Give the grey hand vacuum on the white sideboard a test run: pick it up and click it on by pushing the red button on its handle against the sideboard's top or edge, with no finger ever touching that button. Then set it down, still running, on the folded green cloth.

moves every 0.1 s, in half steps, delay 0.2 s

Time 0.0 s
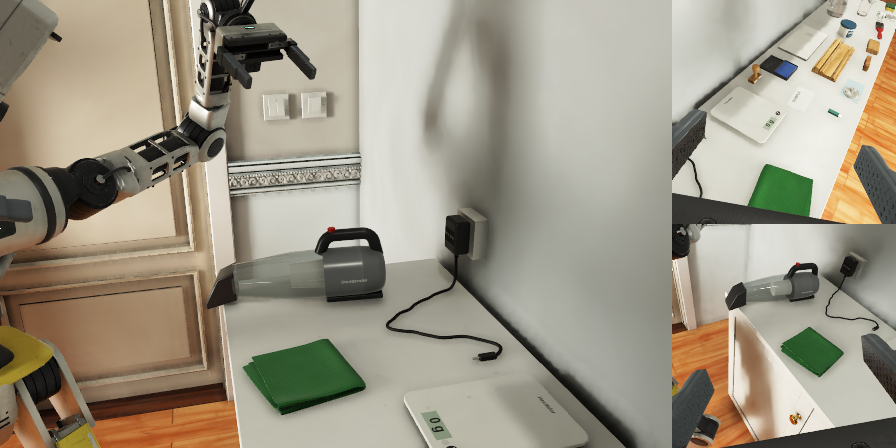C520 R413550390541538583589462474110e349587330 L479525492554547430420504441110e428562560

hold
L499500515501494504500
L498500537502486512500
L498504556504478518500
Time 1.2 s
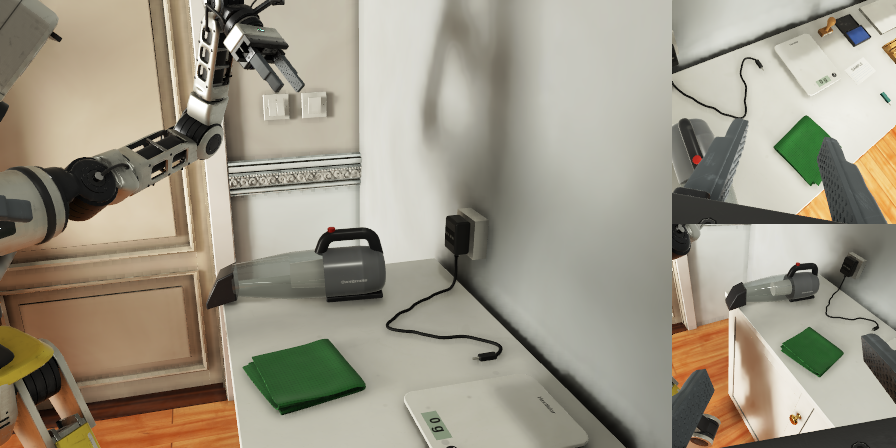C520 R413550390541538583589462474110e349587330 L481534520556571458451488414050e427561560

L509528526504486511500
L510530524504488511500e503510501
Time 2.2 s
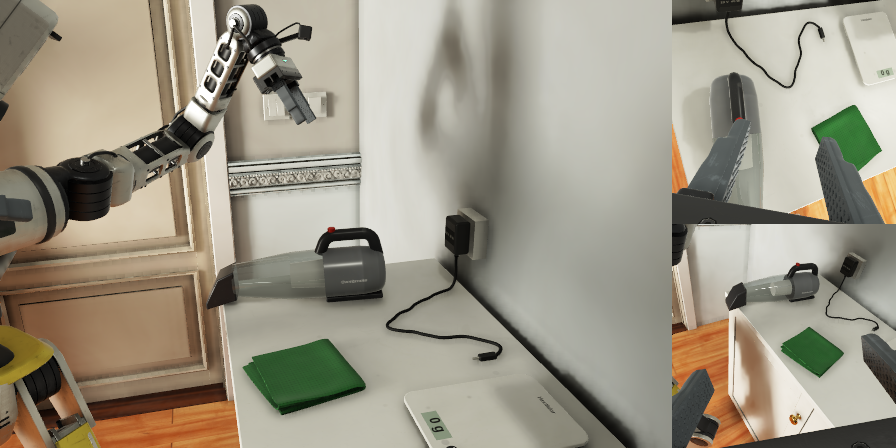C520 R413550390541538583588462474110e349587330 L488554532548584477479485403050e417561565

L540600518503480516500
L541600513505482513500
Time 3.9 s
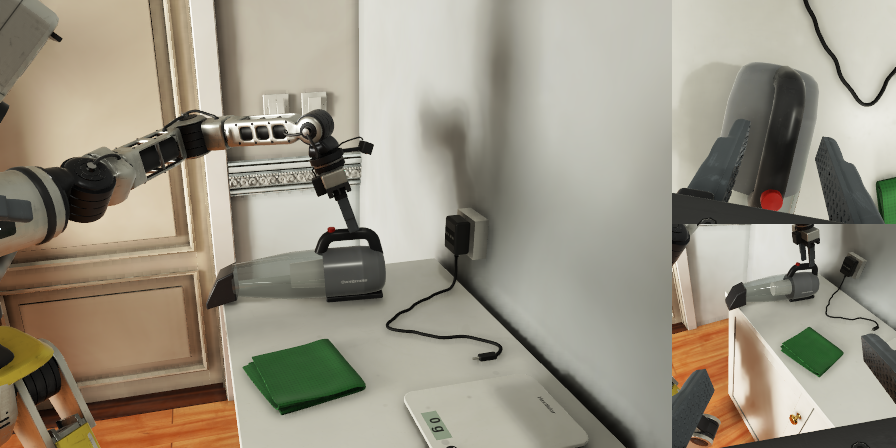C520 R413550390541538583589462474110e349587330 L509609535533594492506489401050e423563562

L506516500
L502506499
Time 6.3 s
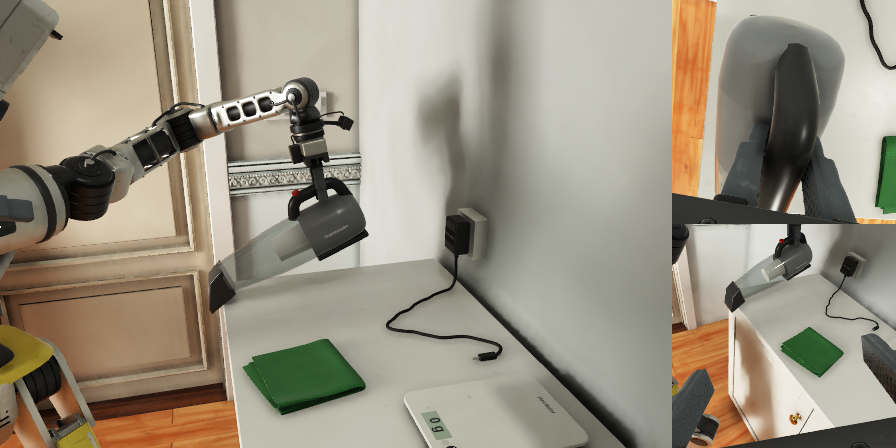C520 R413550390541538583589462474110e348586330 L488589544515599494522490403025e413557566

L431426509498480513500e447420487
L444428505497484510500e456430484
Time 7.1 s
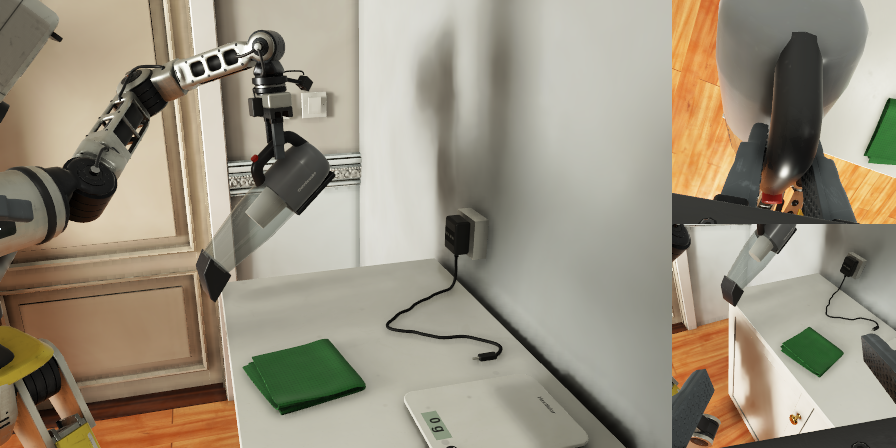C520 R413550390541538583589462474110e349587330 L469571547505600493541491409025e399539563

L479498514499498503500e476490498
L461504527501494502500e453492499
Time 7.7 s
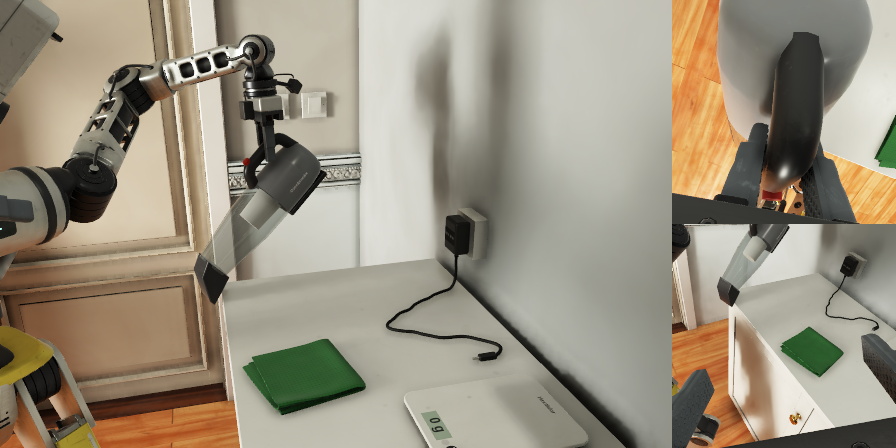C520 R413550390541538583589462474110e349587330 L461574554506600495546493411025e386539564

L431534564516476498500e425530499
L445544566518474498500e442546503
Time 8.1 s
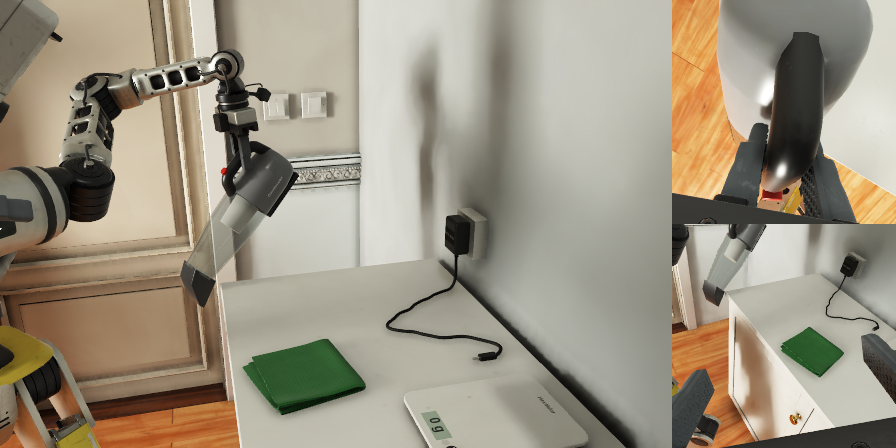C520 R413550390541538583589462474110e349587330 L446583568508599507560500420025e369546564

L498568543523470498500
L506576536521470499500
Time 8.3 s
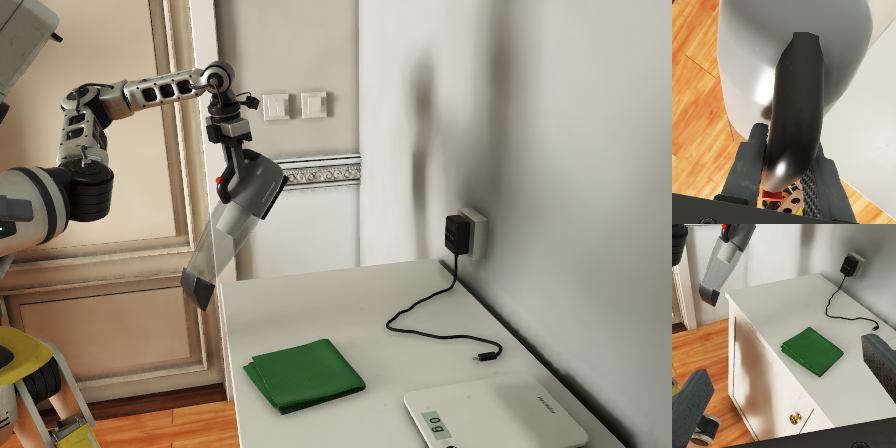C520 R413550390541538583589462474110e349586330 L443590575509599514568505427025e366548563

L510584522516472498500
L507590508515476499500e525512512
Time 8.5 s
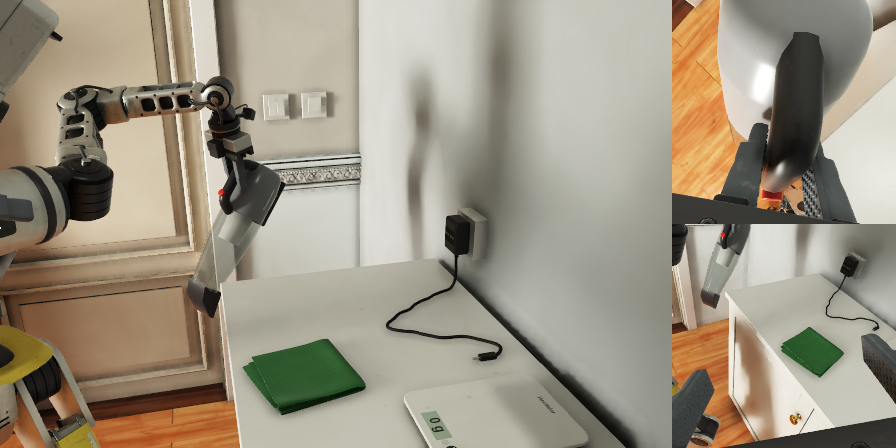C520 R413550390541538583589462474110e349587330 L443598579508597524576509436025e367548563

L500592489513480500500
L496590476509484501500
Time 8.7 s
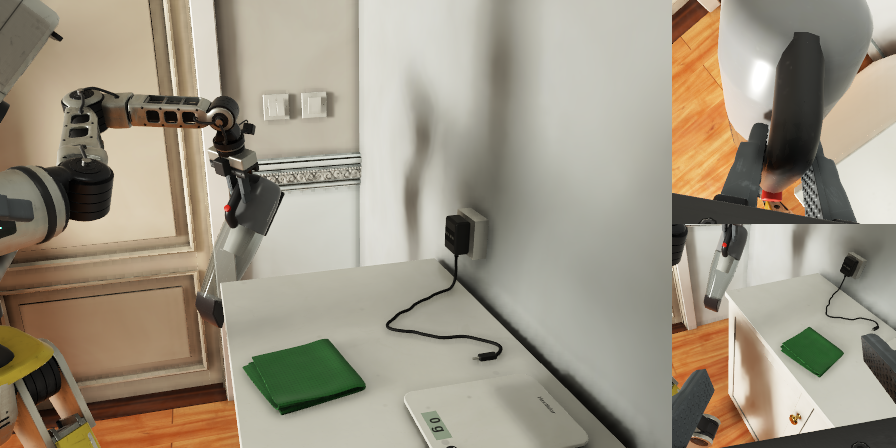C520 R413550390541538583589462474110e348586330 L444609581506595529582512444025e369549565

L488586466505490502500
L485578463e520518510
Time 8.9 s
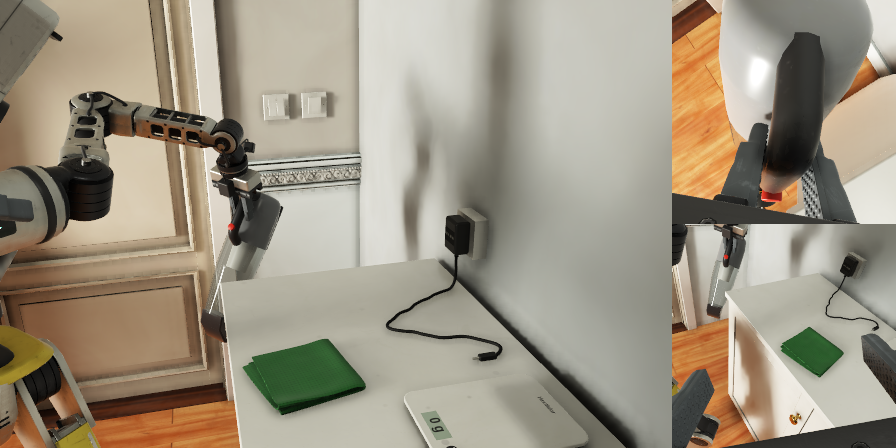C520 R413550390541538583589462474110e348586330 L444620580505594533586513451025e372551566

L484564465
L487550469
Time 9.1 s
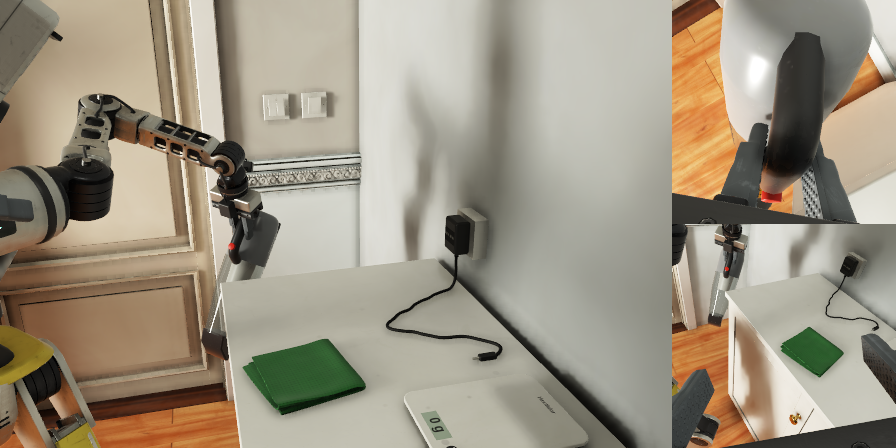C520 R413550390541538583589462474110e348586330 L442630577503594534588514454025e374553567

L490534476
L492520484
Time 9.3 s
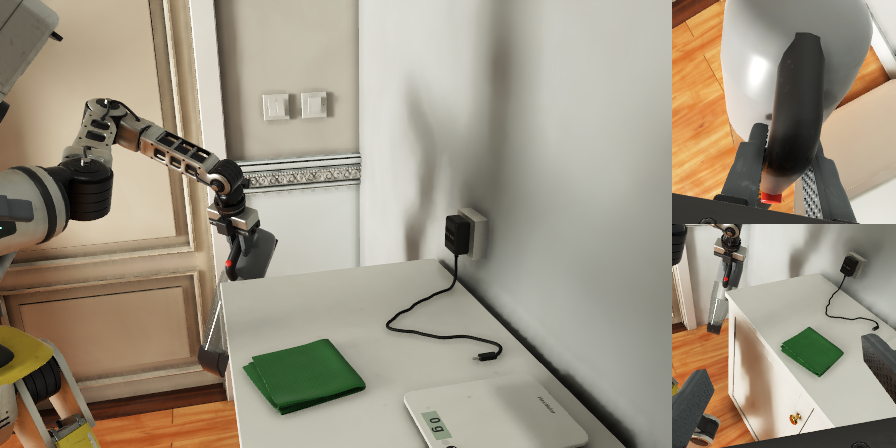C520 R413550390541538583589462474110e348586330 L441638573503594534588514454025e376555568

L495506491
hold
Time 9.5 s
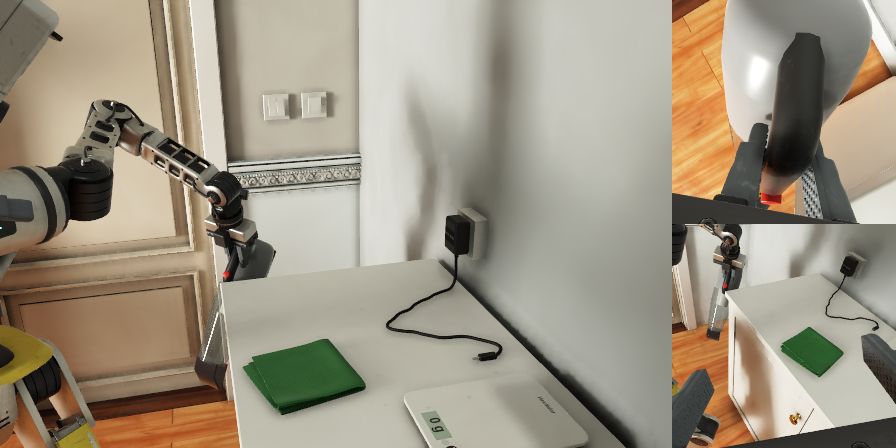C520 R413550390541538583589462474110e348586330 L440642571503594534588514454025e377555568

hold
L500492487
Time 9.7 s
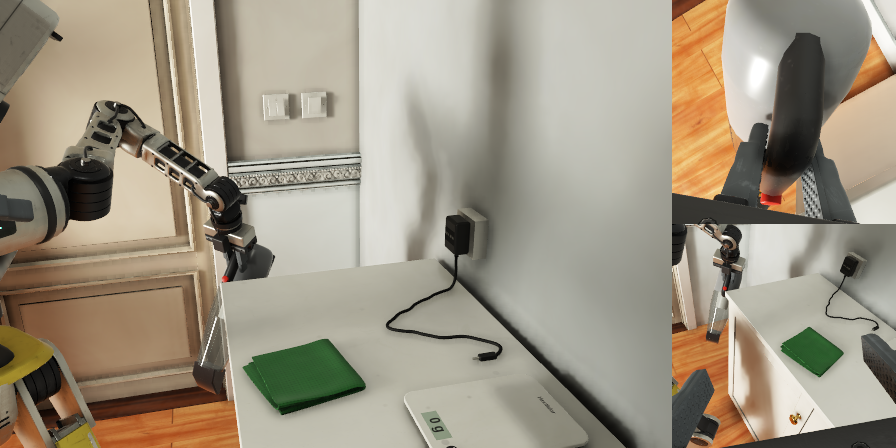C520 R413550390541538583589462474110e348586330 L440643570503594534587514454025e377555568

L503494478
L505494477502500499500
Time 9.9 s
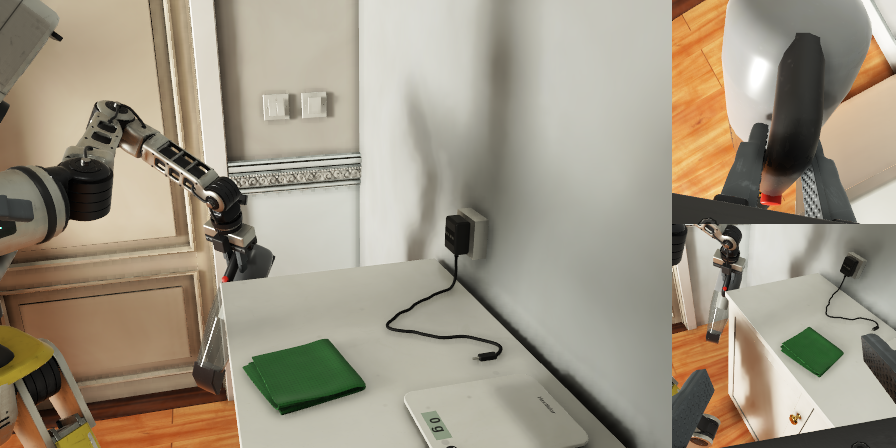C520 R413550390541538583589462474110e348586330 L440643570503594534587514454025e378555568

L503492484504500499500
L502490489506500500500
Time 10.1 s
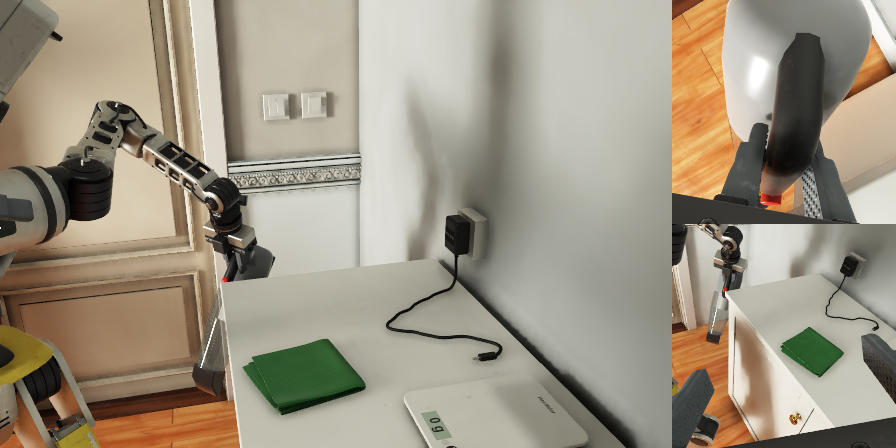C520 R413550390541538583589462474110e348586330 L440643567503594534587514454025e379556569

L500490489506500500500
L499492490506500498500
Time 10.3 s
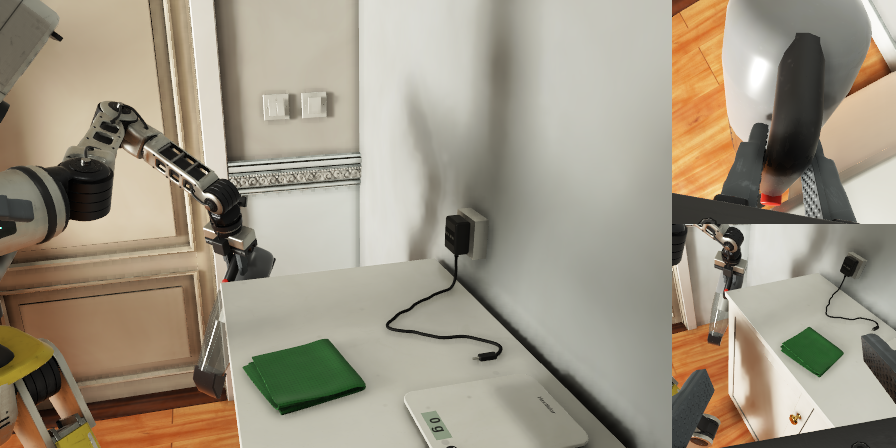C520 R413550390541538583589462474110e348586330 L441643566504593535588514454025e380556569

L500492489
L502492487503498497500
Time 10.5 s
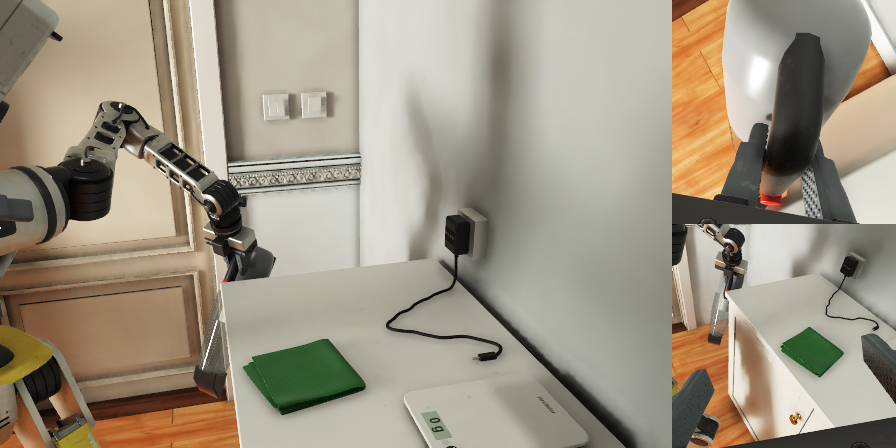C520 R413550390541538583589462474110e349586330 L441642565504593537588514454025e380556569

L503492484503500497500
L503492480501500497500
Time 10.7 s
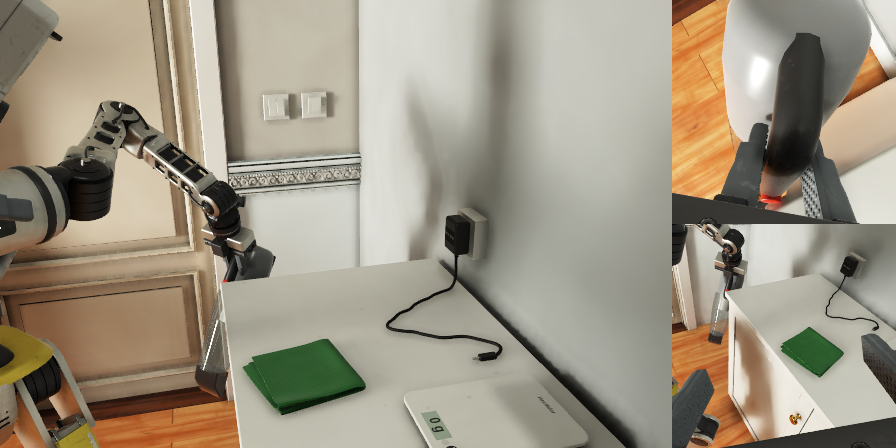C520 R413550390541538583589462474110e348587330 L441642565505592539588514454025e380556569

L503492478499498498500
L503492478
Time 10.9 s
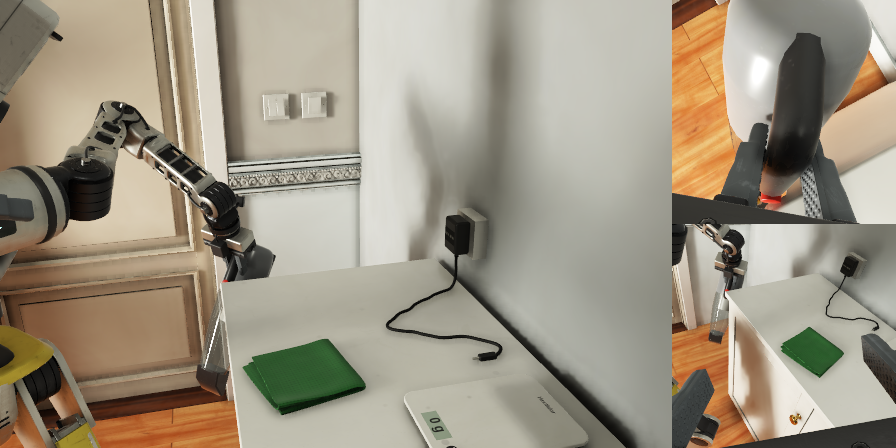C520 R413550390541538583589462474110e348586330 L441642565506591541588515454025e381555569

hold
hold
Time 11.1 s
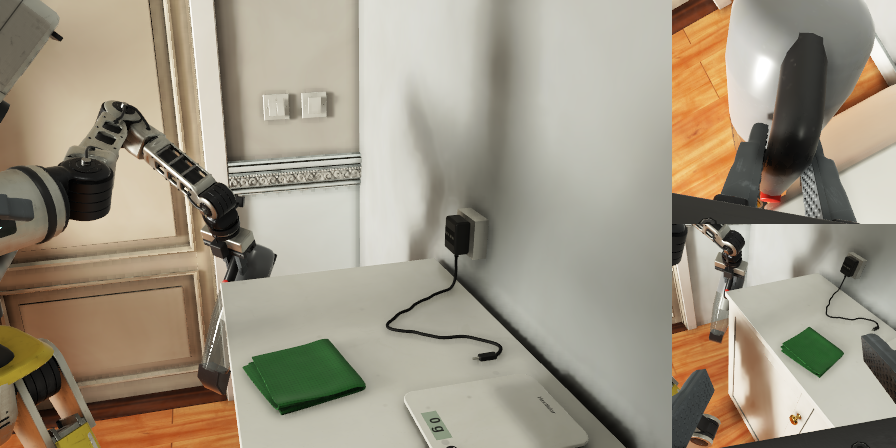C520 R413550390541538583589462474110e348586330 L441642565506591542588515455025e381555569

hold
L501498497492500501500
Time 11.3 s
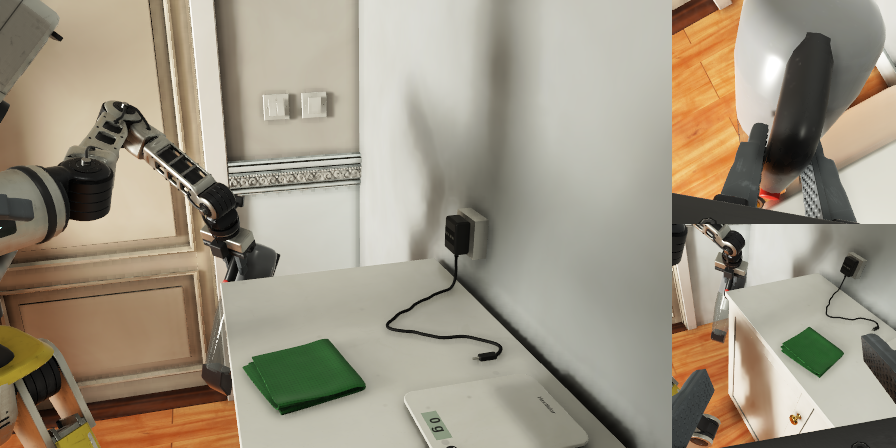C520 R413550390541538583589462474110e348586330 L441641564506591542588515455025e381556569

L498498511487500507500
L495492527488498508500
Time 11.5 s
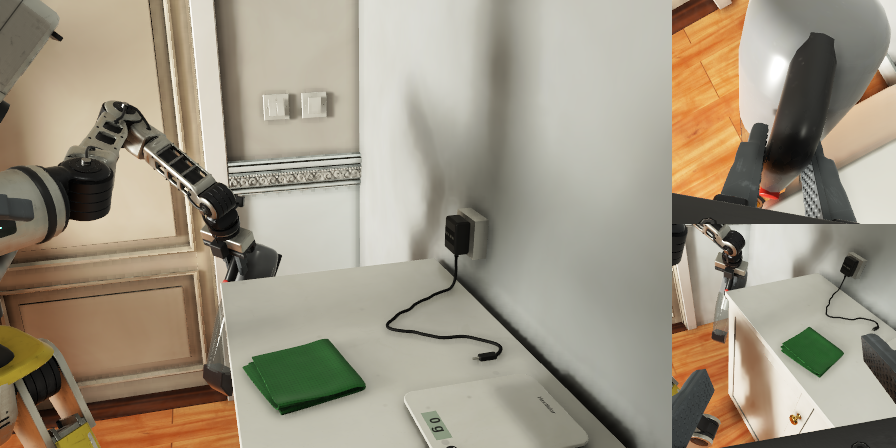C520 R413550390541538583589462474110e348586330 L441642564506591541588515455025e381555569

L496480535492500507500e475496496
L499456539497506503500
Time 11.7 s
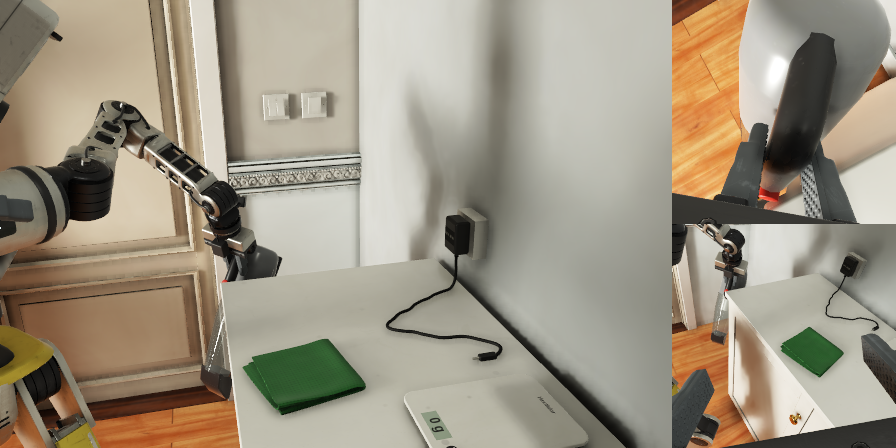C520 R413550390541538583589462474110e348587330 L441642566503593535587515454025e380555568

L506434536500514500500
L509424533502524499500
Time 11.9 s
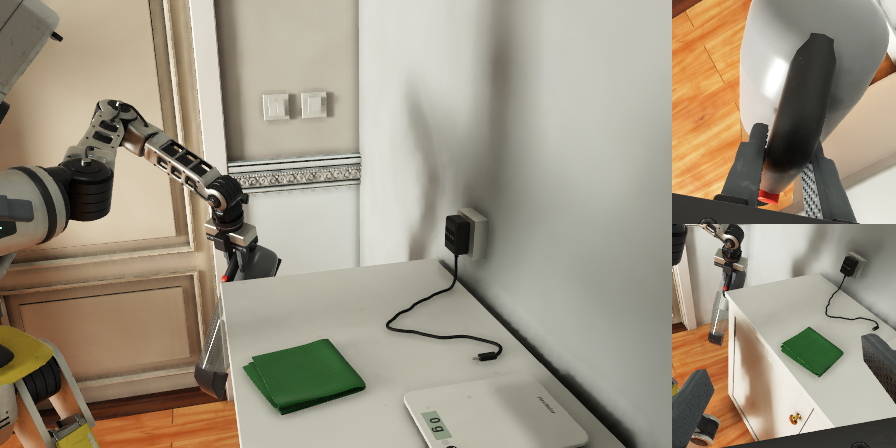C520 R413550390541538583589462474110e349587330 L440640570500595532587516453025e376554568

L512424528500532500500
L514424523500536500500
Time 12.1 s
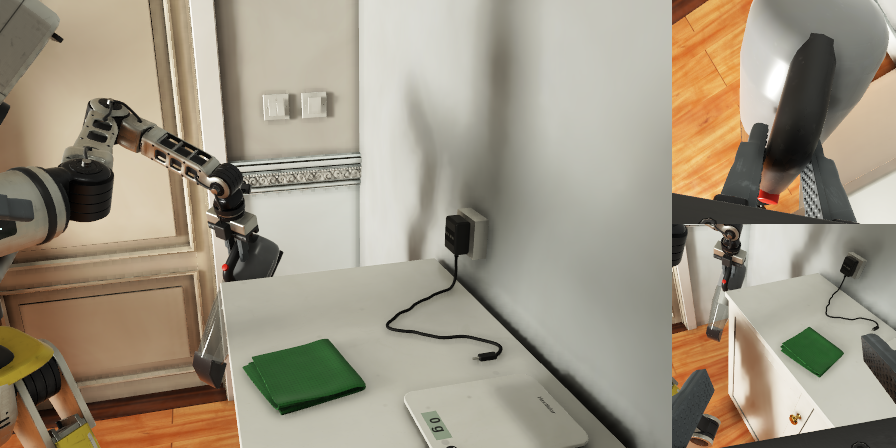C520 R413550390541538583589462474110e349587330 L441633574503595532583515447025e373552566

L516422516500536500500
L515422507499536498500e478494491
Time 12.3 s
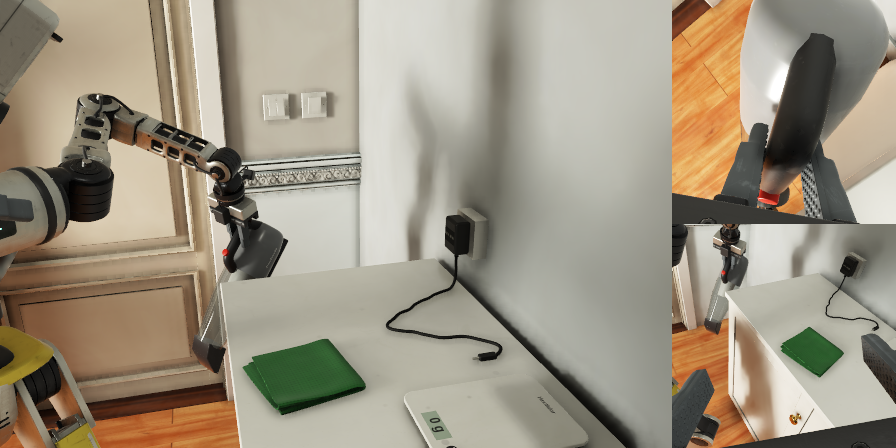C520 R413550390541538583589462474110e349587330 L442625577506595530576515436025e370549565

L516424503499536498500e481502494
L515426499499536498500
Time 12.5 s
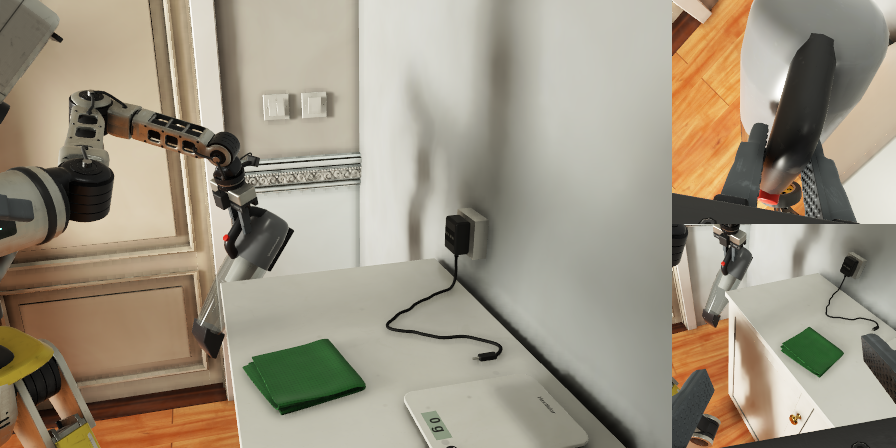C520 R413550390541538583589462474110e349587330 L444617579510595528566515426025e367549564

L515426495500538500500
L515426488500536500500e498522507
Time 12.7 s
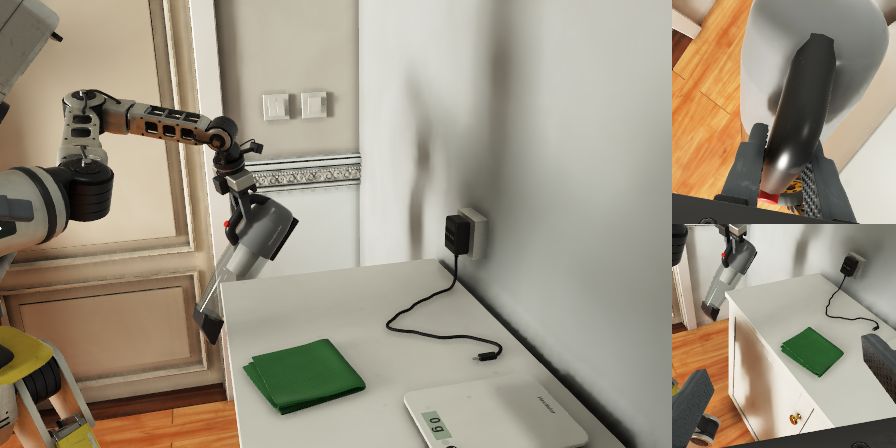C520 R413550390541538583589462474110e349587330 L446610579514596525555514418025e366549563

L516428484498536501500e506546517
L516432480497536499500e515550518
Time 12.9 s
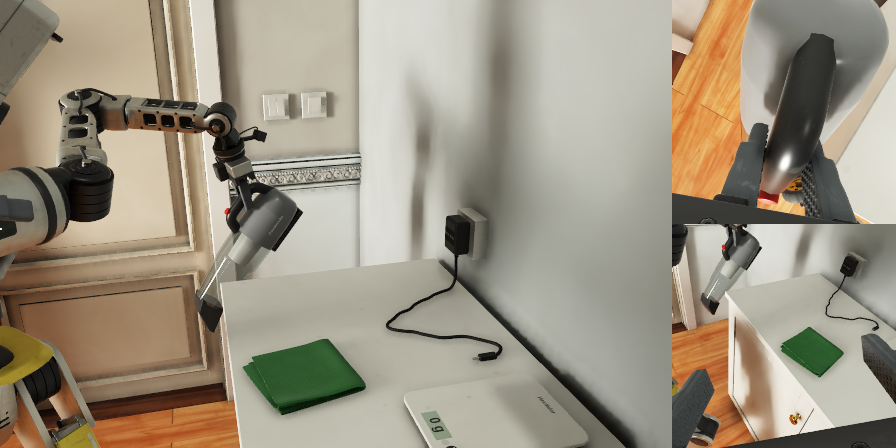C520 R413550390541538583589462474110e349587330 L447603578517596523543513411025e366550564

L515432476497536499500e523544517
L513432472499536498500
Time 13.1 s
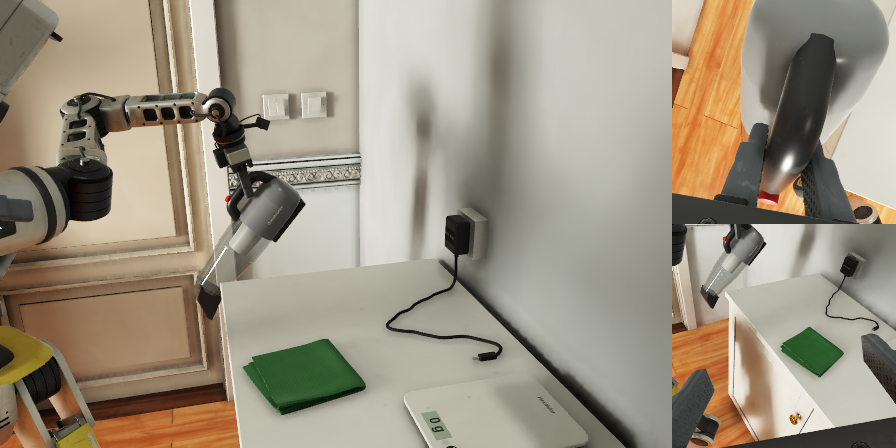C520 R413550390541538583589462474110e349587330 L449596576519596519530512405025e368556566

L513432470497536499500
L514434468497536499500
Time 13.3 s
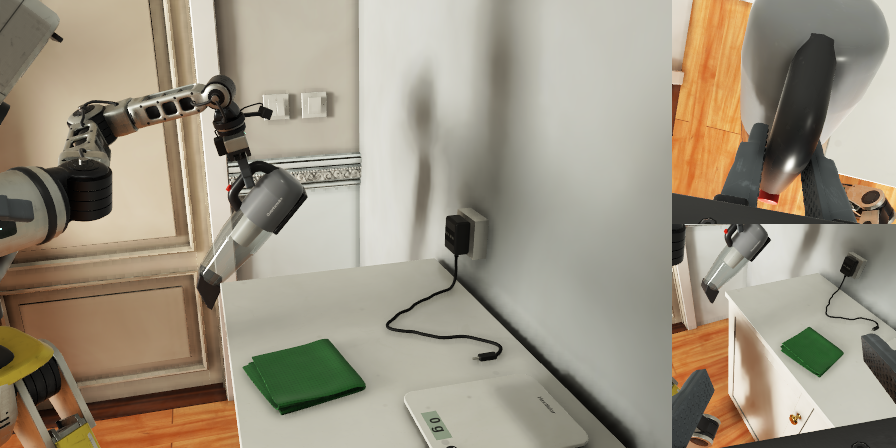C520 R413550390541538583589462474110e349586330 L451589574521597515517511402025e371558567

L515436463497536499500
L514440461499536498500e523480500
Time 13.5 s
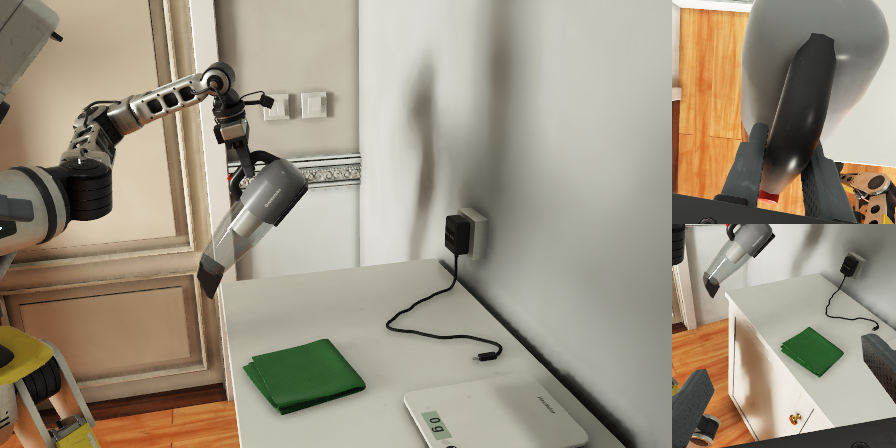C520 R413550390541538583589462474110e349587330 L452582570523597510503510401025e373556568

L513442457499536498500e528482501
L513444453497536499500e530486502
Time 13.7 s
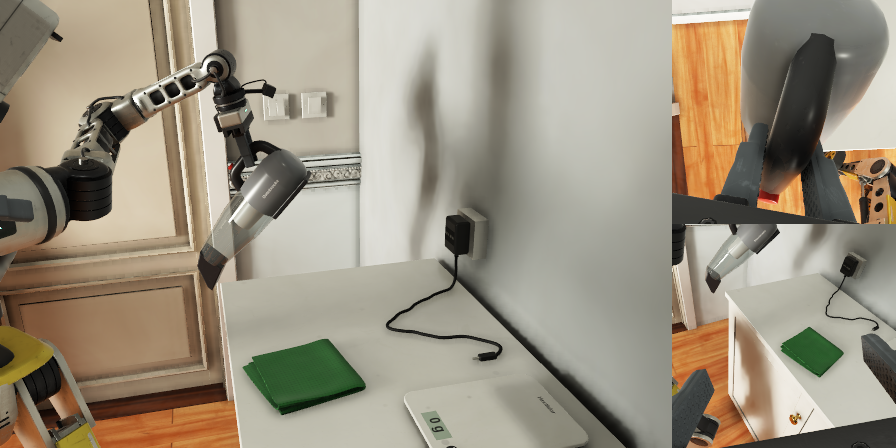C520 R413550390541538583589462474110e349587330 L454576566524597506489509401025e377554568

L514448450497536499500e527474497
L514452449497536499500e521466493
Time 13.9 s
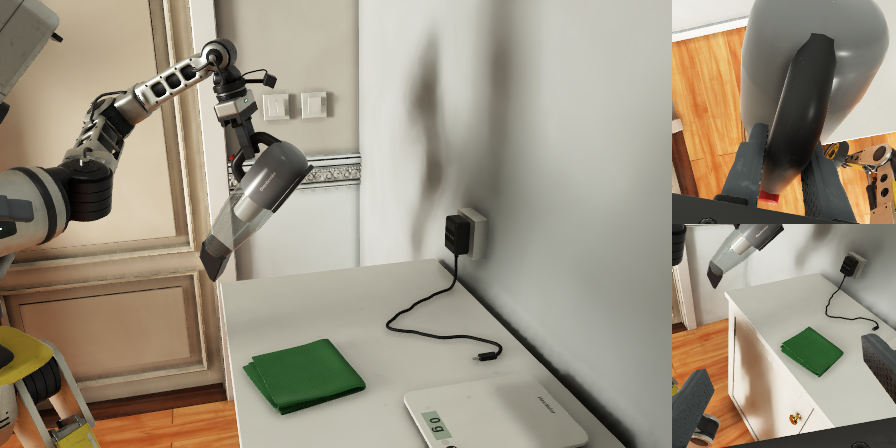C520 R413550390541538583589462474110e349586330 L455570562525597502475509404025e380553568

L514456444497536499500e518462490
L517462439497534499500e521462488
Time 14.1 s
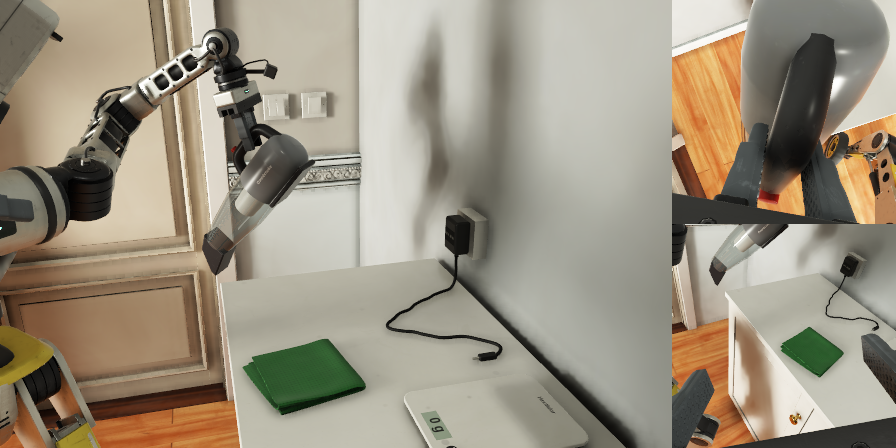C520 R413550390541538583589462474110e349587330 L457566556524597498462507408025e383549567

L517466435498534501500e528470490
L516470431498536501500e531476491
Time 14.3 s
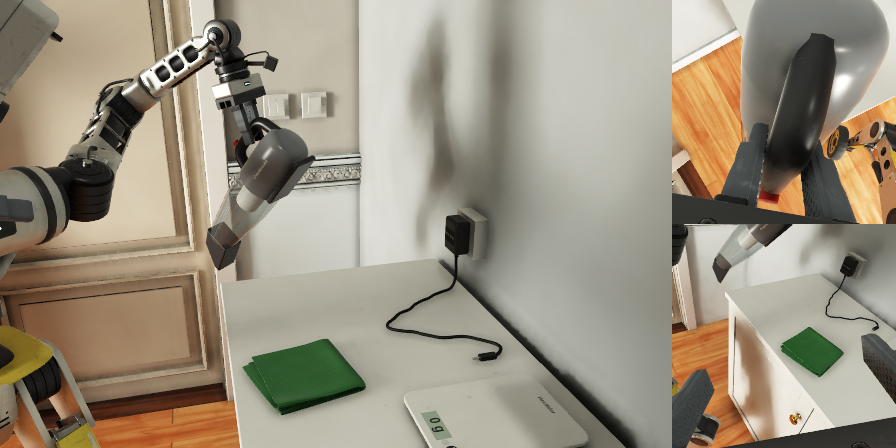C520 R413550390541538583589462474110e349587330 L458562550524597493449506414025e385545566

L515476429497536499500e528470488
L518480424497536499500e526466484
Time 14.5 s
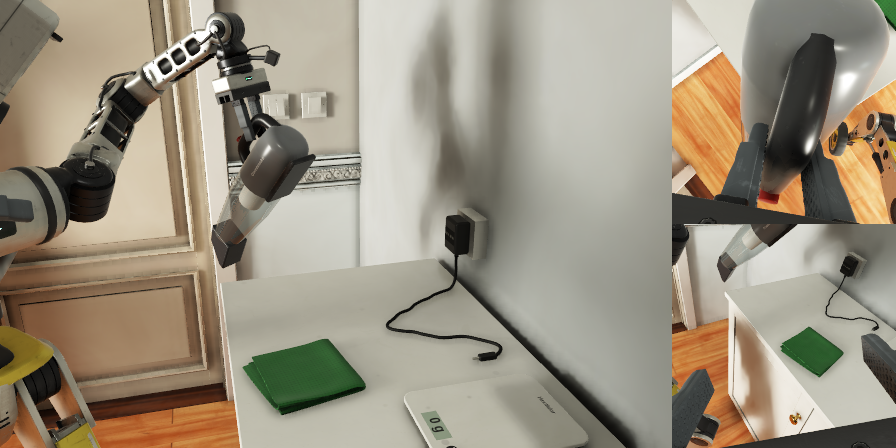C520 R413550390541538583589462474110e349587330 L461559543522597489438505421025e389542565

L517484422498536501500e538476487
L516488420496536501500e547488490
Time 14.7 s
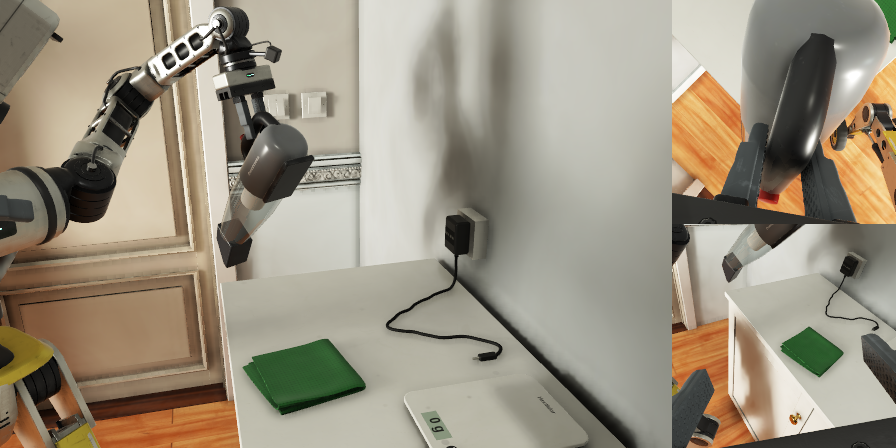C520 R413550390541538583589462474110e349587330 L462557535521597485428505431025e392538563

L518490419496536501500e551492488
L518492419496536499500e552490486
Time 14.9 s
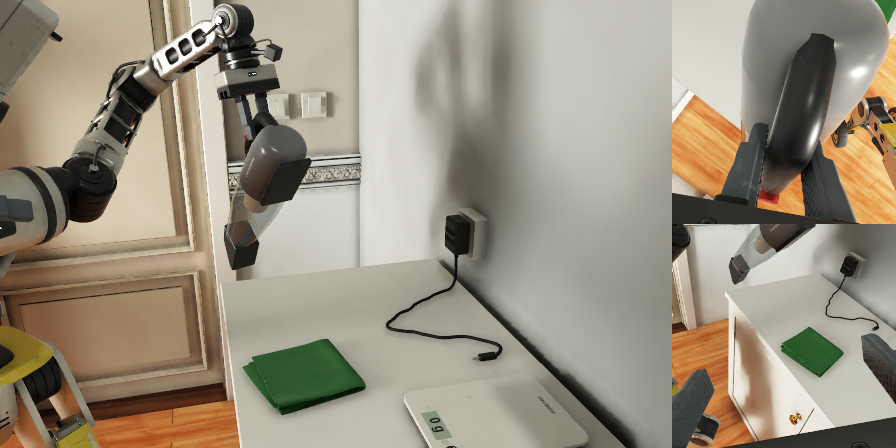C520 R413550390541538583589462474110e349587330 L465557526518597482419504441025e398537562

L520494417496532499500e550486480
L518496417498520501500e542476475
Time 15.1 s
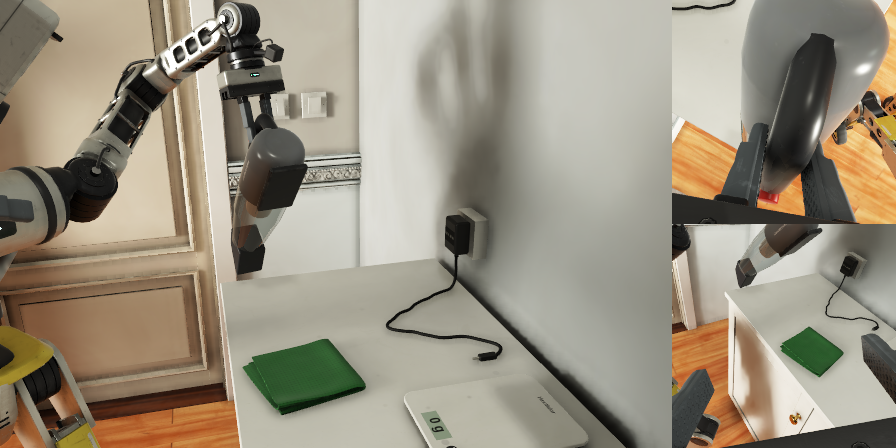C520 R413550390541538583589462474110e349587330 L467556518514597479412503453025e404536560

L518496419500508500500e534468469
L515494433e522468471
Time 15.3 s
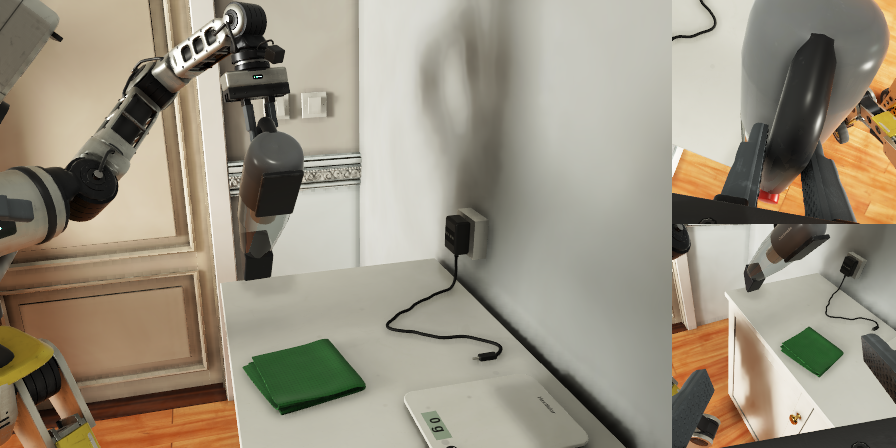C520 R413550390541538583589462474110e349587330 L469557508512596476407502463025e409533558

L511492452e513474476
L505492477e504484488
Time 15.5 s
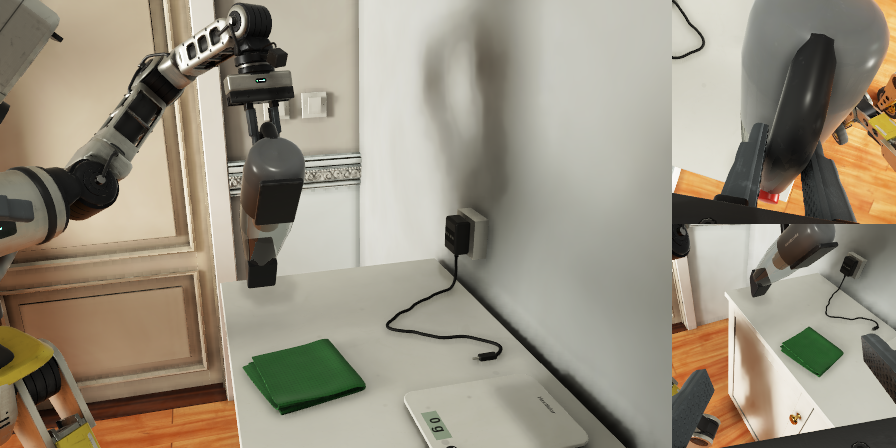C520 R413550390541538583589462474110e349587330 L471557500511596476406502465025e412530554

L502492493e499494496
Le496498499
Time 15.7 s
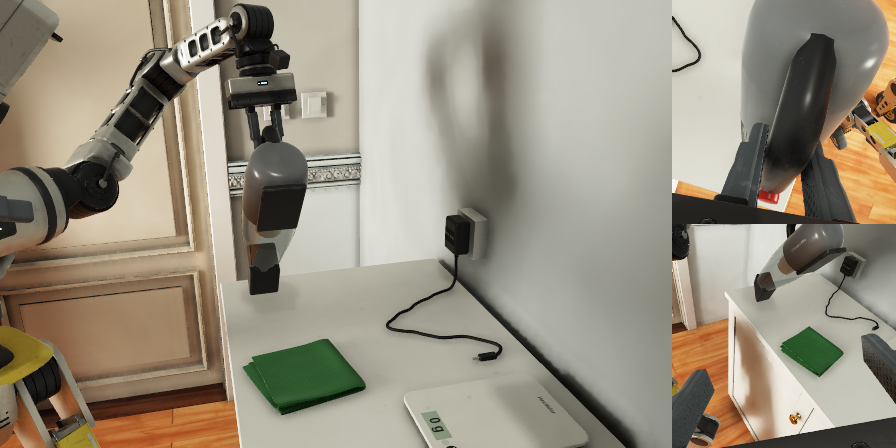C520 R413550390541538583589462474110e349587330 L472557496511596476406502465025e414528552

L498490501498500501500
hold
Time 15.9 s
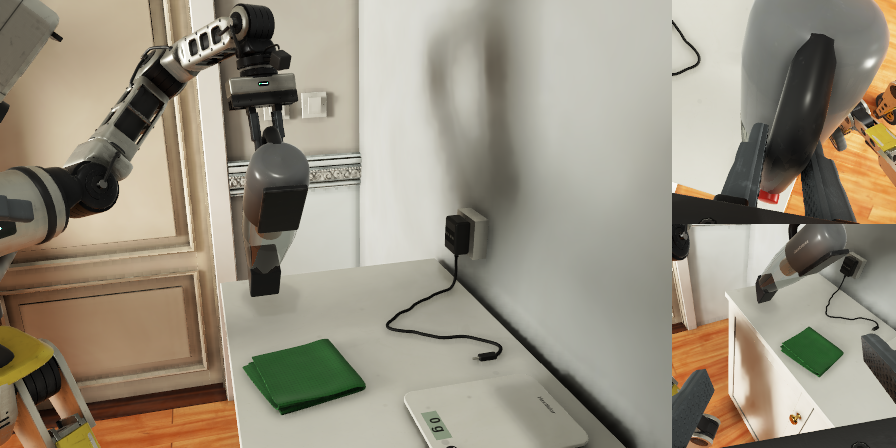C520 R413550390541538583589462474110e349587330 L472558495512596476406503465025e414528552

hold
L498494501
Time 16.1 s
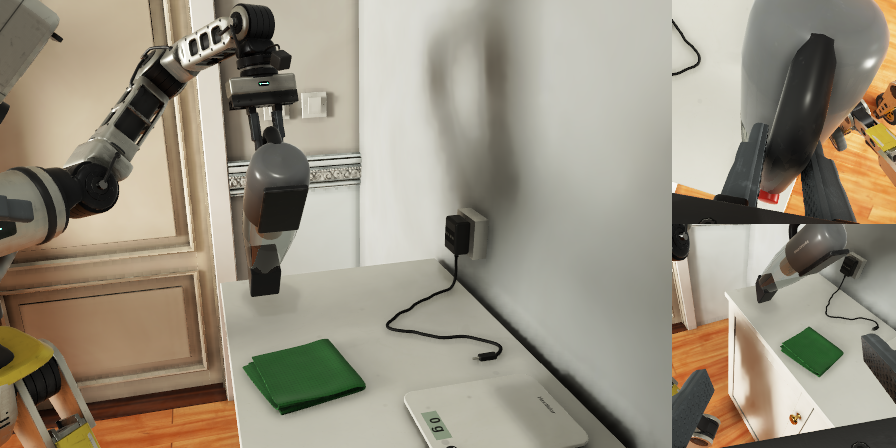C520 R413550390541538583589462474110e349587330 L472557495511596475406502465025e414528552

hold
L496494501497500499500
hold
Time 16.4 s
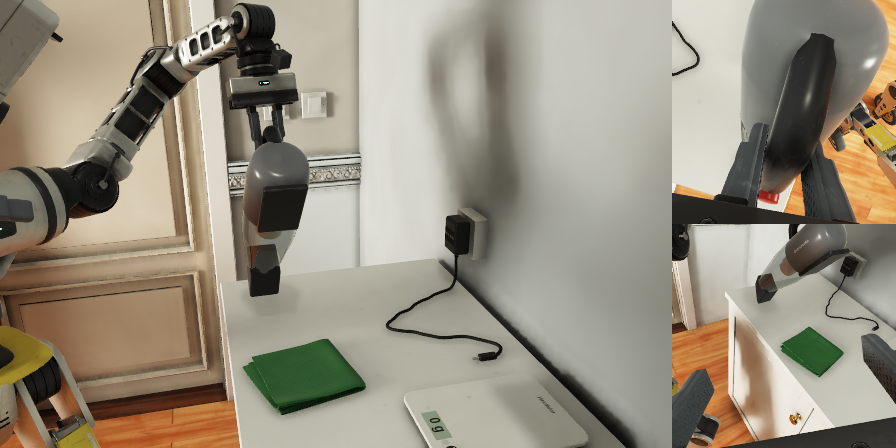C520 R413550390541538583589462474110e349587330 L472557495511596475406502465025e414528552

hold
hold
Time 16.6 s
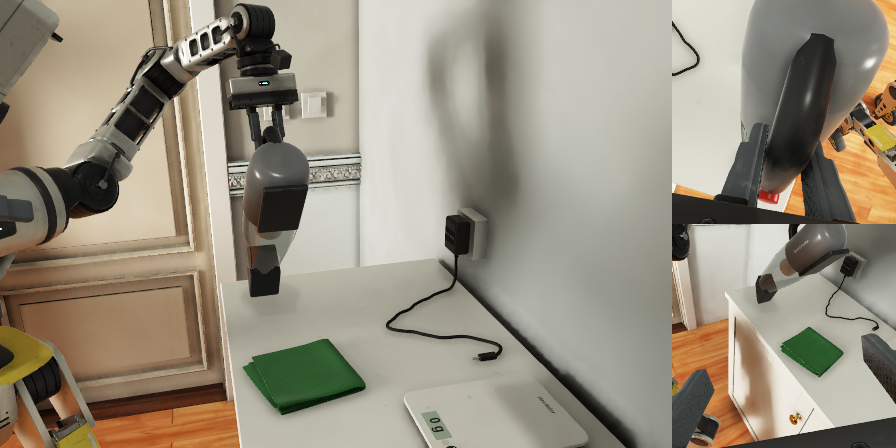C520 R413550390541538583589462474110e349587330 L472557495512596475406502465025e414529553

L506512492
L512530481e509498495
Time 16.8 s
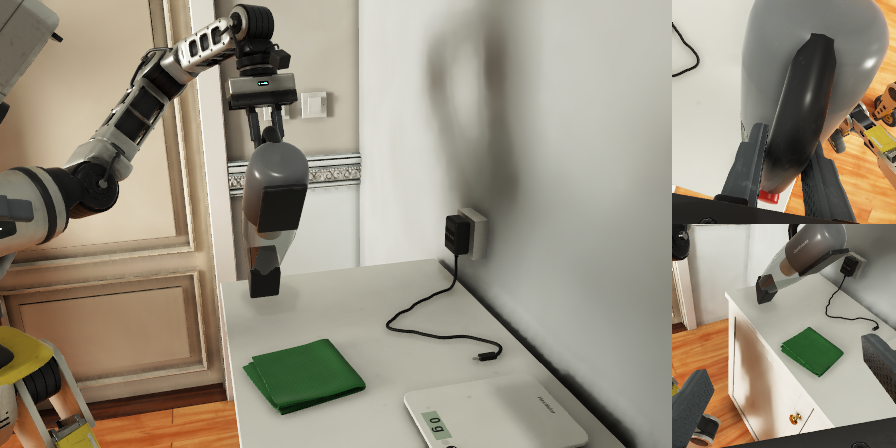C520 R413550390541538583589462474110e349587330 L472557495512596475406502465025e414529553

L516536467
L518530454
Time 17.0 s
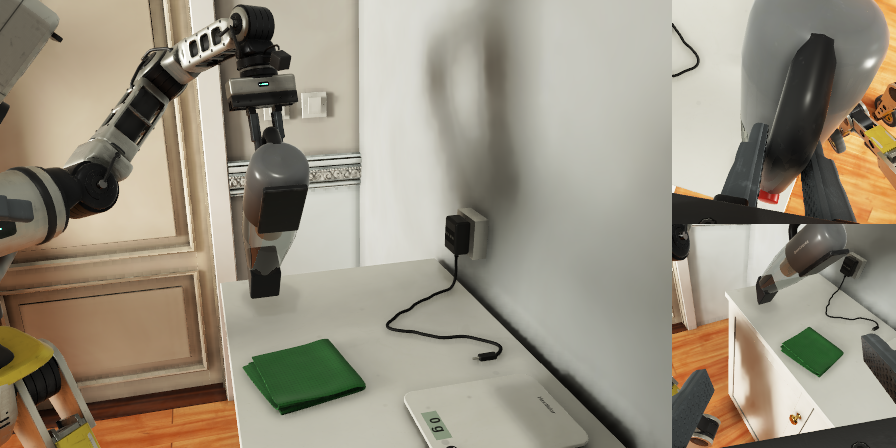C520 R413550390541538583589462474110e349587330 L473560494512596475406502465025e415529553

L521528438499500498500
L523532426499500496500
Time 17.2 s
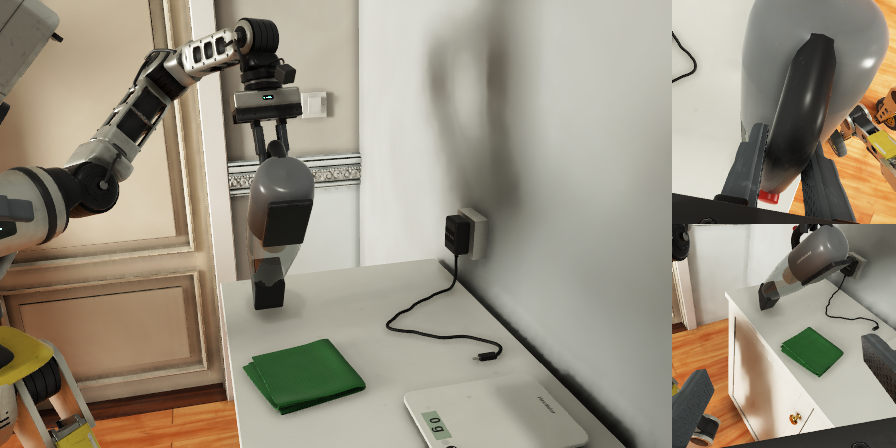C520 R413550390541538583589462474110e349587330 L475565490512596475406502465025e417528550

L525538421
L525544421497500497500
